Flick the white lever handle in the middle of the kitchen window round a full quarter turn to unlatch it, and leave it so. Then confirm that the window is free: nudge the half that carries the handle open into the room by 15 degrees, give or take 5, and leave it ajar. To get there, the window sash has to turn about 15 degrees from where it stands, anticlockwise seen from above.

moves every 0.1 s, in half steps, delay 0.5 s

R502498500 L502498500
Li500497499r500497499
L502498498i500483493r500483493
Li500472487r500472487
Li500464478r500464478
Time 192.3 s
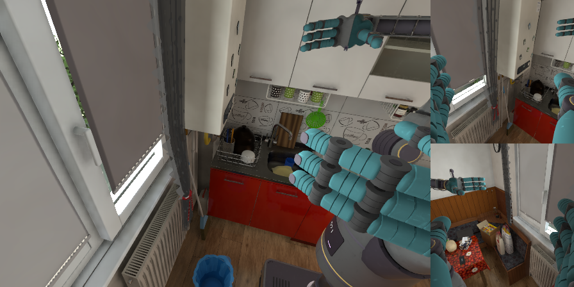C537 R614534462436507423424511564202t500381732i537616735m500616735r463616735e755524456 L563546318460506591591499540202t500620732i537383734m500383734r463383734e696512284

Li500474482r500474482
Li500481486r500481486
hold
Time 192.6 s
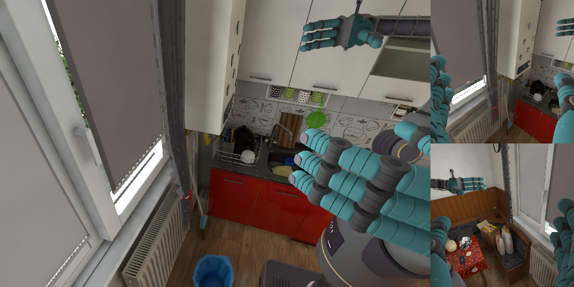C537 R614534462436507423424511564202t500381732i537616735m500616735r463616735e755524456 L563546318460506591591499540202t500620732i537377732m500383734r463377732e696512284

hold
L500498500t500499500m500501500
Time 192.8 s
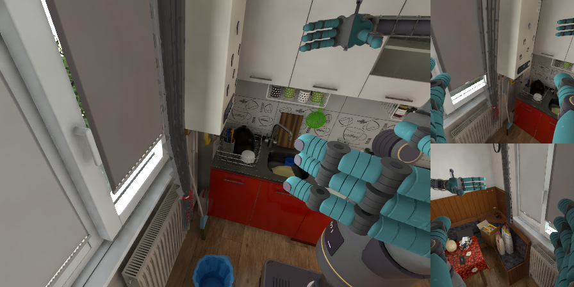C537 R614534462436507423424511564202t500381732i537616735m500616735r463616735e755524456 L563546318460506591591499540202t500620732i537360725m500383734r463360725e696512284

L492498503498498498500t500494500m500506500
L481498509497496494500t500489500m500512500
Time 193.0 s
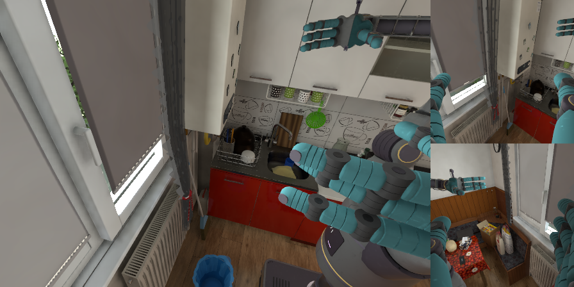C537 R614534462436507423424511564202t500381732i537616735m500616735r463616735e755524456 L563546318460506591591499541202t500620732i537340710m500383734r463340710e696512284

L460500520494492489500t500489500m500512500
L439502529490488483500t500491500m500511500
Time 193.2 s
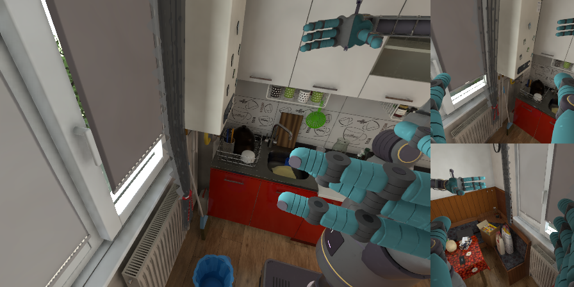C537 R614534462436507423424511564202t500381732i537616735m500616735r463616735e755524456 L563546318460506591591499541202t500620732i537336707m500383734r463336707e696512284

L420504537487486478500t500493500m500511500
L411506541484484476500t500494500m500511500
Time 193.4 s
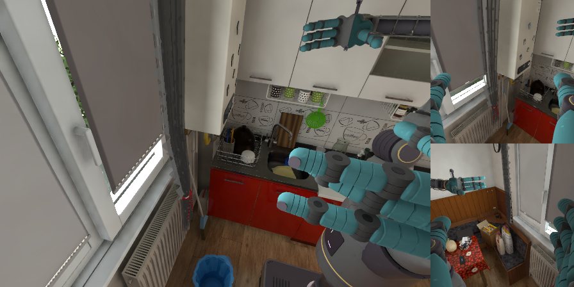C537 R614534462436507423424511564202t500381732i537616735m500616735r463616735e755524456 L563546318459507591591499541202t500617732i537336707m500386735r463336707e696511284

L405508544485482478500t500493499m500511499
L403508542483480480500t500493499m500511500
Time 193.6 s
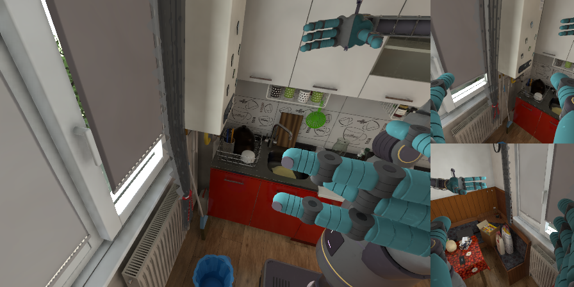C537 R614534461436507424424511564202t500381732i537616735m500616735r463616735e755524456 L559547320458510590590496543185t500609732i537336707m500395735r463336707e695511285

R504496497 L405508542483480482500t500492499m500512500
L407508541486480484500t500492500m500513500
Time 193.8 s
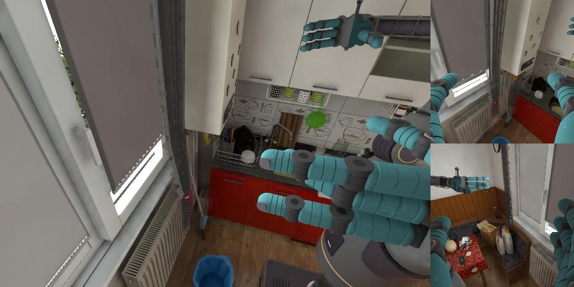C537 R614534462436507424424511564202t500381732i537616735m500616735r463616735e755524456 L551547324456518588588491546174t500605733i537336707m500402735r463336707e692510285

L407510541486480486500t500491500m500512500
L407512543486482486500t500491500m500512500
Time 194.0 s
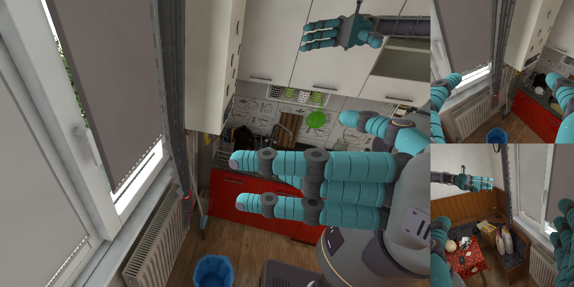C537 R614534462436507424424511565202t500381732i537616735m500616735r463616735e755524456 L541549328454527585585486551163t500601733i537336707m500410735r463336707e687509286

L405512544484482488500t500490500m500512500
L405514544484482490500t500490500m500512500
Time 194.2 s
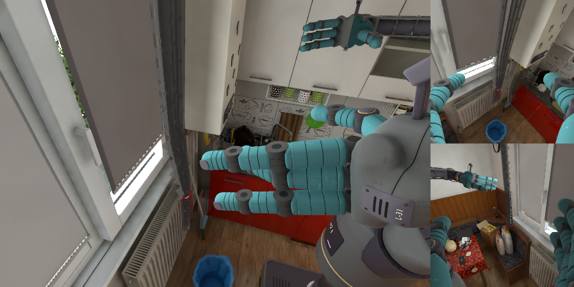C537 R613534462436507424424511565202t500381732i537616735m500616735r463616735e755524456 L531551333452536580581483556151t500596732i537336707m500417735r463336707e681508287

L407514543487480492500t500490500m500512500
L407516543487480494500t500489500m500512500
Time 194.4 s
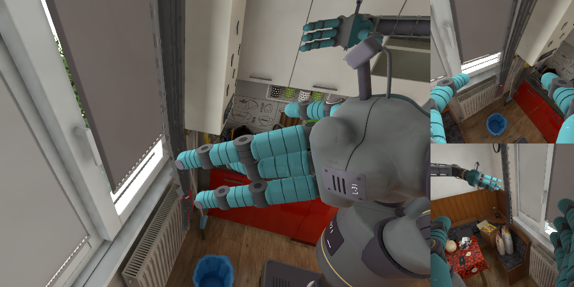C537 R614534462436507424424511565202t500381732i537616735m500616735r463616735e755525455 L521552337450543576576480561138t500591732i537336707m500425734r463336707e674507287

L409516545487480496500t500489500m500510500
L407518545488480498500t500490500m500505500
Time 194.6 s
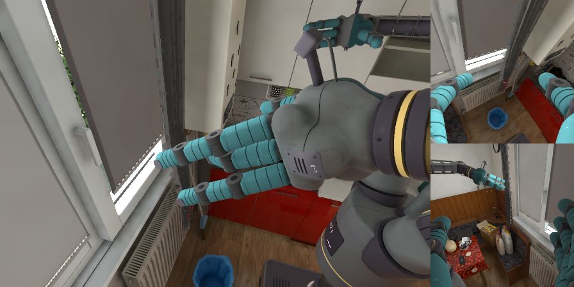C537 R614534462436507424424511565202t500381732i537616735m500616735r463616735e755525455 L512555341450550570572479566125t500586732i537336707m500432734r463336707e666507287

L407520545488480500500t500489500m500503500
L407522545486480500500t500488500
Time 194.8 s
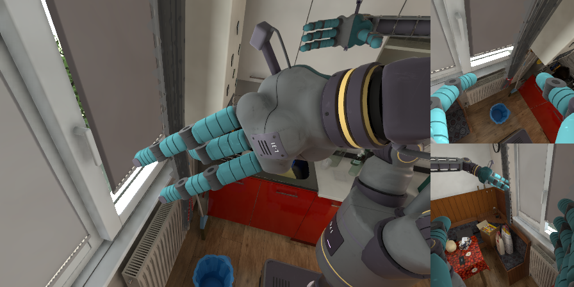C537 R613534462436507424424511565202t500381732i537616735m500616735r463616735e755525455 L502557346449556565567480571112t500580732i537336707m500440734r463336707e658507287

L410520547486478502500t500488500
L410522547488478504500t500500499m500501500
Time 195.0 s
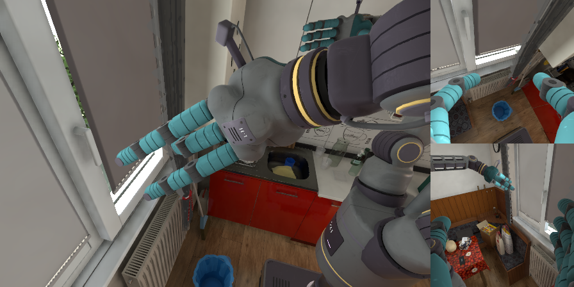C537 R614534462436507424424511565202t500381732i537616735m500616735r463616735e755525455 L492559350447561559562481576098t500573732i537336707m500447734r463336707e649508287

L410524547489476508500t500496499i500503503m500510498r500503503
L413526545489476510500t500497500i500500499m500501500r500500499
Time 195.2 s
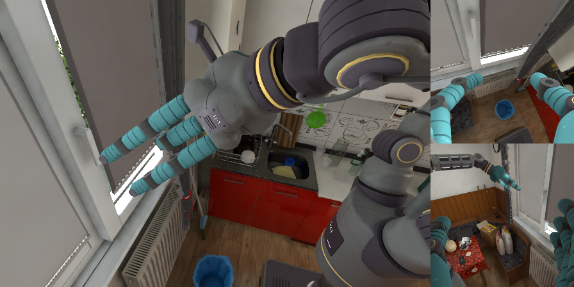C537 R614534462436507424424511565202t500381732i537616735m500616735r463616735e755525455 L482562354445565552557483581091t500567732i537336707m500449735r463336707e639509288

L421522541489476510500t500495500i500500499m500498500r500500499
L432520534491478511500t500496501i500498498m500495501r500498498
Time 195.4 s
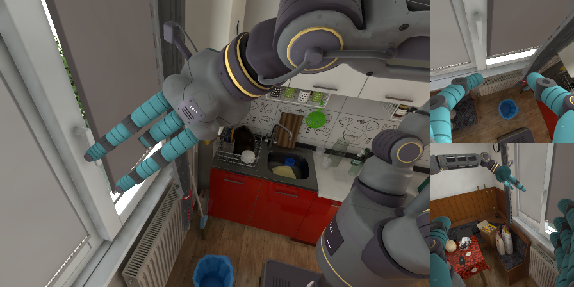C537 R613534462436507424425511565202t500381732i537616735m500616735r463616735e755525455 L473565359443569545551487585082t500560732i537336707m500449735r463336707e630511290

L447516528493482511500t500496500i500500501m500505499r500500501
L462512519495484511500t500490499i500506505m500517497r500506505
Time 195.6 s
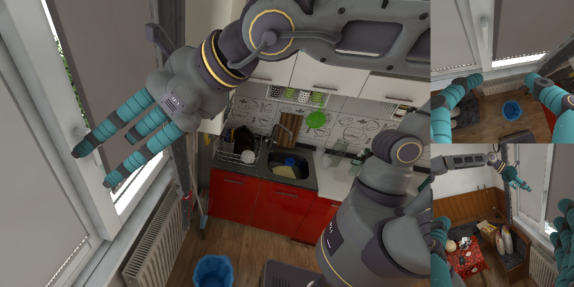C537 R613534462436507424424511565202t500381732i537616735m500616735r463616735e756525455 L463568363440570538545490589080t500560731i537336707m500452734r463336707e621514294

L475504510497488508500t500498500i500501501m500501500r500501501
L486502504i500498498m500492501r500498498
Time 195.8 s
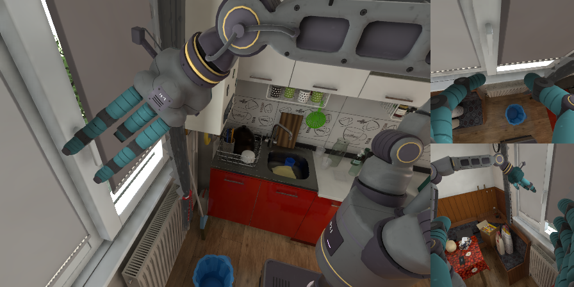C537 R613534462436507424425511565202t500381732i537616735m500616735r463616735e756525455 L454570367436571531538494592076t500557732i537337707m500452734r463337707e614516300

L493500497499496504500m500489502
hold
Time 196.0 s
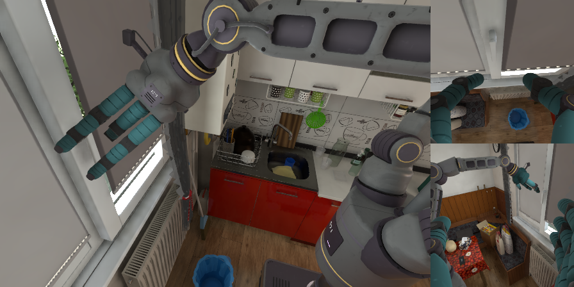C537 R613534462436507424424511565202t500381732i537616735m500616735r463616735e756525455 L448573371433570525532497595074t500555732i537336706m500452734r463336706e609517304

hold
L503498495t500501500
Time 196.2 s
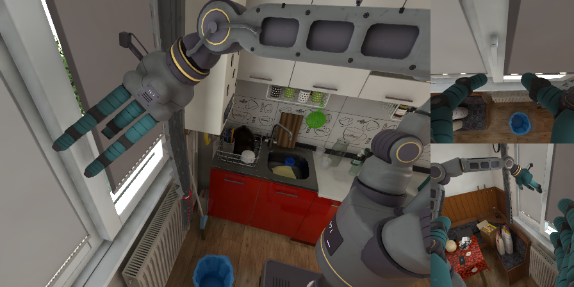C537 R614534462436507424424511565202t500381732i537616735m500616735r463616735e756525455 L445574373430569521528499596061t500550731i537340710m500461733r463340710e607517308

hold
hold
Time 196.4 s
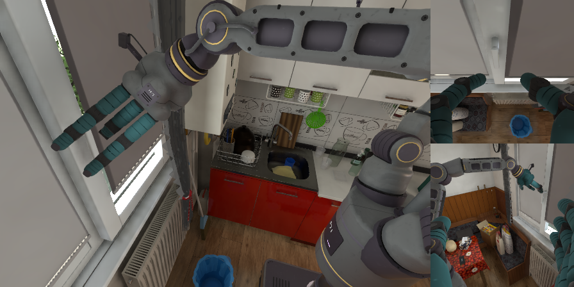C537 R614534462436507424424511564202t500381732i537616735m500616735r463616735e756525455 L444574373430568520527500596072t500552732i537337707m500452734r463337707e607517309

hold
L505494493
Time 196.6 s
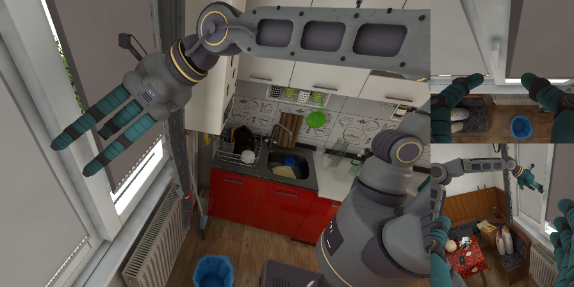C537 R614534462436507424424511564202t500381732i537616735m500616735r463616735e756525455 L444574373429568519526500596073t500552732i537336707m500450735r463336707e607517309

hold
L505494493
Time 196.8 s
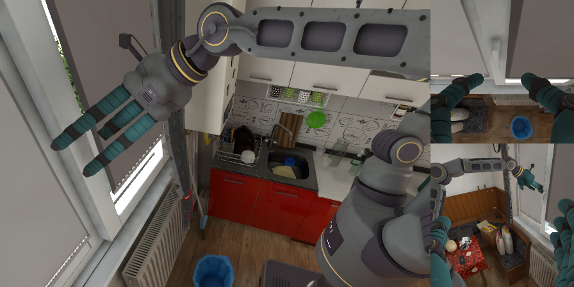C537 R614534462436507423424511564202t500381732i537616735m500616735r463616735e755525455 L444574373429568519526500596074t500552732i537336707m500450735r463336707e607517309

hold
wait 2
L497506496t500495500m500506500
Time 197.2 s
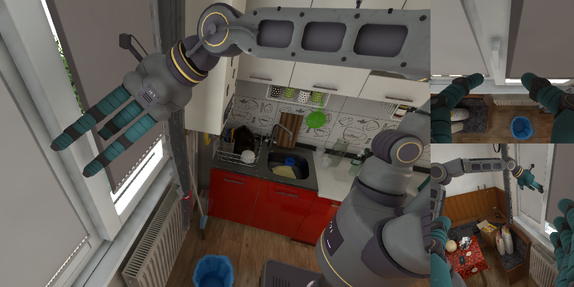C537 R613534462436507423424511564202t500381732i537616735m500616735r463616735e755525455 L444574372429568519526500596074t500552732i537336707m500450735r463336707e608517308

L492514497t500489500m500511500
L477532495t500488500m500512500
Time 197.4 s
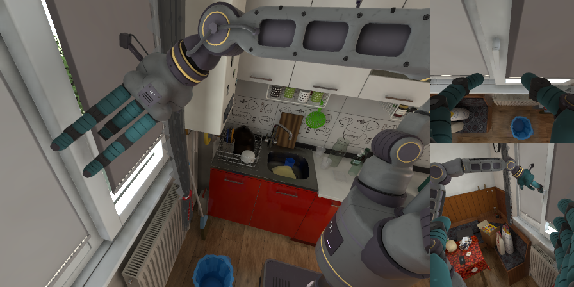C537 R614534462436507423424511564202t500381732i537616735m500616735r463616735e755525455 L444574372429568519526500596074t500552732i537336707m500450735r463336707e608517308

L467546497t500488500m500512500e462522503
L461556495t500488500m500512500
L461558497t500493500m500505500
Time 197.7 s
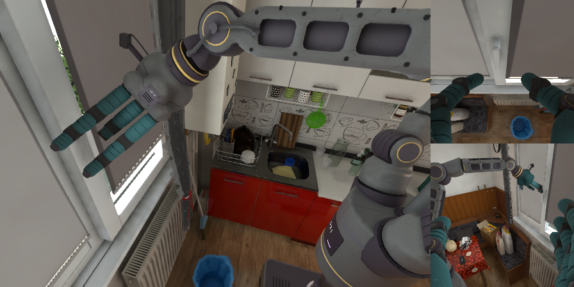C537 R614534462436507423424511564202t500381732i537616735m500616735r463616735e755525455 L444574372429568519526500596074t500552732i537336707m500451735r463336707e607517308

L461554497t500494499i500503503m500509498r500503503
L464552499501502504500t500499500i500499500m500502500r500499500
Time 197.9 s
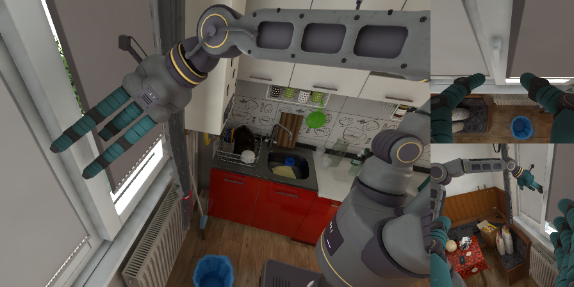C537 R614534462436507423424511564202t500381732i537616735m500616735r463616735e755525455 L443576372429568519526500596059t500546732i537336707m500458735r463336707e605518309

L462550499t500498499i500499500m500503499r500499500
L462550501t500490497i500504503m500514495r500504503
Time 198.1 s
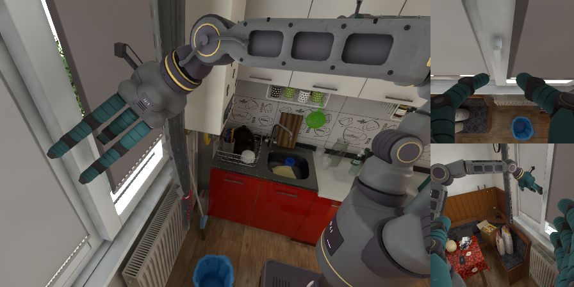C537 R614534462436507424424511564202t500381732i537616735m500616735r463616735e755525455 L439582372429568519526500596045t500539732i537336707m500465735r463336707e601521309

L464546503t500499501i500500499m500501501r500500499
L468538504t500499500i500499499m500501500r500499499
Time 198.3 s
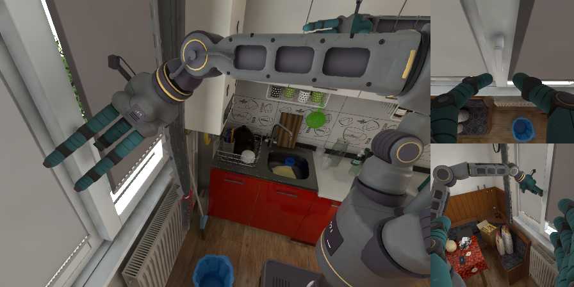C537 R613534462436507424424511564202t500381732i537616735m500616735r463616735e756525455 L434588372430568519527500596036t500534732i537336707m500470735r463336707e597523311

L476528503t500492498i500505505m500511497r500505505
L484522502t500499501i500498499m500500501r500498499
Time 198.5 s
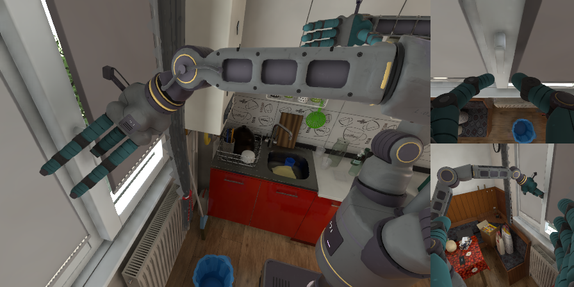C537 R614534462436507424424511564202t500381732i537616735m500616735r463616735e756525455 L430594372429568520527500596032t500533731i537336707m500473734r463336707e593526311

L490510499t500498501i500498498m500495502r500498498
L494508501i500497497m500501500r500497497
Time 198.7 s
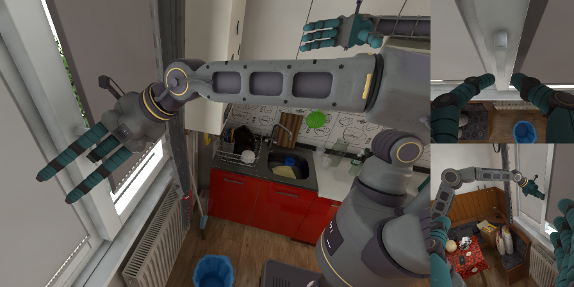C537 R614534462436507424424511564202t500381732i537616735m500616735r463616735e756525455 L427598373429568520527500596026t500530731i537338708m500477732r463338708e591527312

L498502500t500490496i500503503m500517494r500503503
Lt500482493i500506505m500529488r500506505
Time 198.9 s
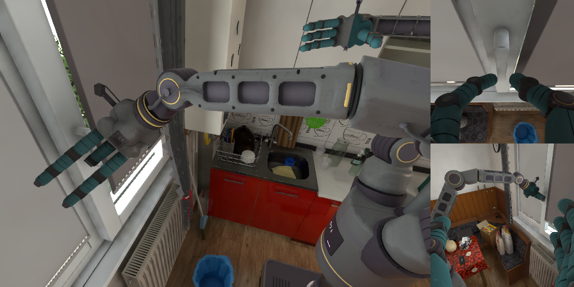C537 R613534462436507424424511564202t500381732i537616735m500616735r463616735e756525455 L422603373429568520527500596023t500529731i537337707m500478733r463337707e587531314

Lt500500501i500496496m500499501r500496496
Lt500492498i500498498m500510497r500498498
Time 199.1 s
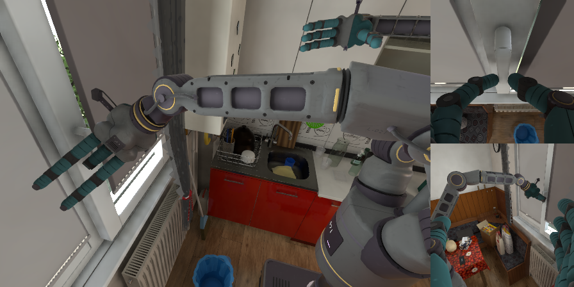C537 R614534462436507423424511564202t500381732i537616735m500616735r463616735e756525455 L421605374429567520527500596019t500526731i537338709m500479733r463338709e585532315

Lt500484494i500505504m500523490r500505504
L502496500502500500500t500480492i500510508m500530486r500510508
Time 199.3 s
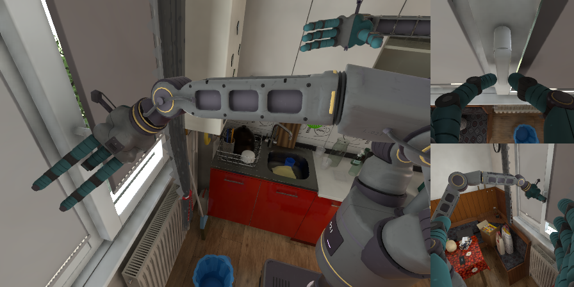C537 R614534462436507424424511564202t500381732i537616735m500616735r463616735e756525455 L420606374429567520527500596019t500526731i537340710m500479733r463340710e585533315

L502496502508500499500t500481492i500510508r500510508
L505496505516500500500t500480492i500510507m500531486r500510507
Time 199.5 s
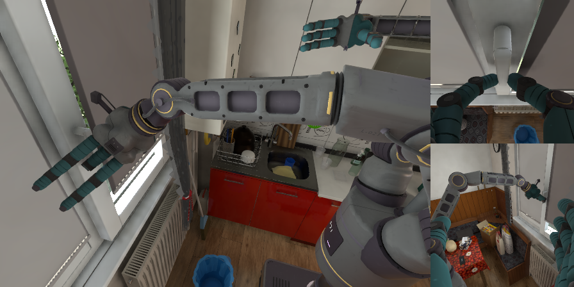C537 R613534462436507423424511564202t500381732i537616735m500616735r463616735e756525455 L420607374429567520527500596014t500524730i537343713m500482732r463343713e585533315

L508496513525500503500i500511507r500511507
L510496517533500503500i500511507r500511507
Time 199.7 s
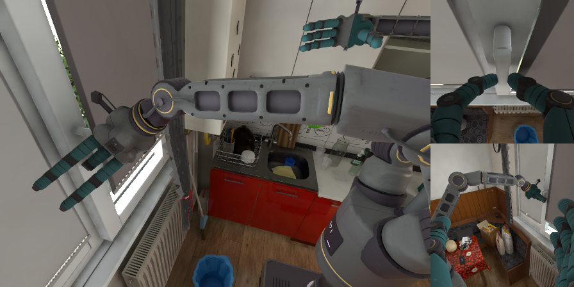C537 R614534462436507423424511564202t500381732i537616735m500616735r463616735e756525455 L420606374429567520527500596015t500524731i537340710m500481733r463340710e585532315

L511494519539498505500i500511507r500511507
L511492519541498504500t500481492i500511506r500511506
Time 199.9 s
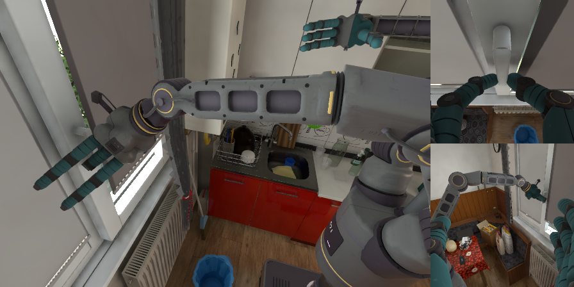C537 R614534462436507423424511564202t500381732i537616735m500616735r463616735e756525455 L420606374429567520527500596014t500523731i537347716m500481733r463347716e585533314

L511492521541498506500
L511490519539496507500
